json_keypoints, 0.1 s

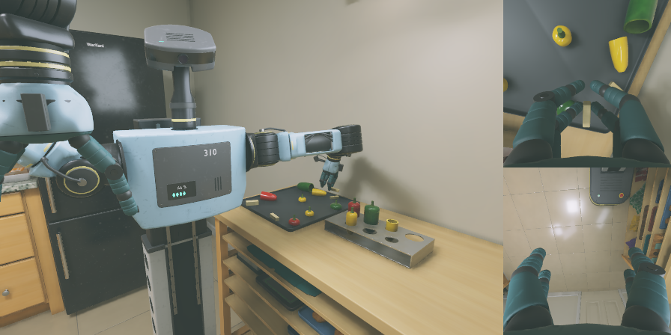R 380 -249 1219, 0 0 -100, 0 100 0, 112, tips 19 -66 131, 19 66 131, -19 66 131, -19 -66 131. L -92 716 957, -24 4 -97, -37 92 13, 6, tips 19 12 131, 19 -11 131, -19 -13 132, -19 13 132. Base. Camera 717 -216 1330, -82 52 -23, 54 84 -1
{"right": {"points": [380.5, -249.2, 1339.4, 380.5, -315.2, 1219.4, 380.5, -183.5, 1219.3], "thumb": [18.6, -65.8, 131.2], "index": [18.6, 65.7, 131.2], "middle": [-18.6, 65.7, 131.2], "ring": [-18.6, -65.7, 131.2]}, "left": {"points": [-63.0, 711.8, 1073.3, -96.9, 728.2, 958.7, -87.3, 704.1, 955.4], "thumb": [18.6, 11.5, 130.9], "index": [18.6, -10.8, 131.1], "middle": [-18.6, -12.9, 131.8], "ring": [-18.6, 12.6, 131.8]}, "base": [0.0, 0.0, 0.000]}

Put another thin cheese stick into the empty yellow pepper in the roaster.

{"right": {"points": [382.2, -249.6, 1338.9, 381.9, -315.3, 1218.8, 381.9, -183.6, 1219.0]}, "left": {"points": [27.6, 685.1, 1085.6, -29.0, 713.9, 982.9, -24.3, 688.5, 976.6], "thumb": [18.6, 11.7, 130.9], "index": [18.6, -11.1, 131.2], "middle": [-18.6, -7.1, 129.9], "ring": [-18.6, 6.6, 128.8]}}
